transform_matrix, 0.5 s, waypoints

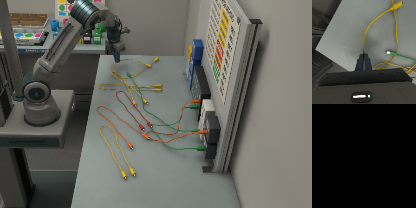R 381 397 53, 9 8 -99, 69 -72 0, 3. Base. Camera 494 -1257 968, 5 81 -59, 100 -3 4
matrix: 0.715 0.693 0.091 0.381 0.688 -0.721 0.083 0.397 0.123 0.003 -0.992 0.053; gripper: 0.003
base: 0.000 0.000 0.000

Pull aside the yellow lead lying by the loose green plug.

matrix: 0.714 0.693 0.098 0.385 0.687 -0.721 0.088 0.415 0.132 0.005 -0.991 0.022; gripper: 0.024
